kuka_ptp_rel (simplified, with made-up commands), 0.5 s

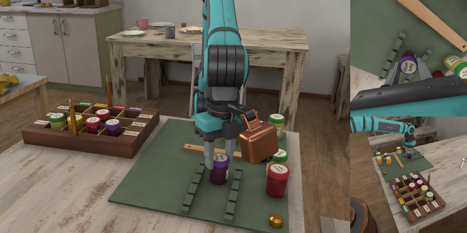R joints -22 19 90 0 71 -31, 778 284 66, 0 0 -100, -79 61 0, 43. Camera 1388 472 467, -82 -40 -42, -44 90 -1

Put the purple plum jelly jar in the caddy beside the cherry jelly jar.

PTP_REL {A1 1.50, A2 -2.83, A3 -2.64, A4 0.01, A5 5.45, A6 -1.52}
GRIP(38.8)
